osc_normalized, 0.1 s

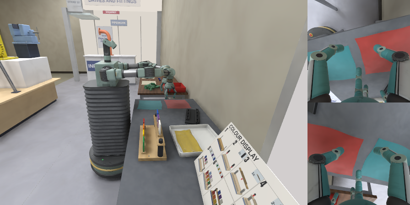R 620 -100 120, 0 0 -100, -96 26 0, 82, tips 0 -49 147, 42 25 147, -43 25 147. L 618 101 119, 0 0 -100, 97 26 0, 82, tips 0 49 147, 42 -24 146, -42 -24 147. Base. Camera 327 -1502 617, 9 93 -37, 100 -9 1

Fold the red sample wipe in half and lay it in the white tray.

[-0.001, -0.002, 0.000, 0.000, 0.000, 0.000, -0.16, 0.000, 0.000, 0.000, 0.000, 0.000, 0.000, 0.000, 0.000, 0.000, -0.001, -0.002, 0.001, 0.000, 0.000, 0.000, -0.15, 0.000, 0.000, 0.000, 0.000, 0.000, 0.000, 0.000, 0.000, 0.000, -0.002, 0.032, 0.001]
